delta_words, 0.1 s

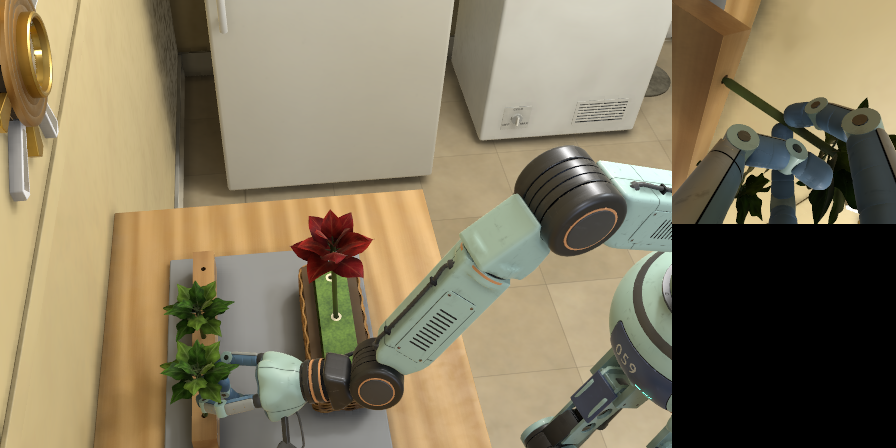R -178 1016 606, -97 26 2, -26 -97 1, 14, tips 0 25 102, 9 3 141, -9 4 141. Base. Camera 1134, 1 74 68, 100 -1 0

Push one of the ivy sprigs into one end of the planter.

R right 22 up 23 away 3 tipaway 0 close 14t500500500i495499497m506499497
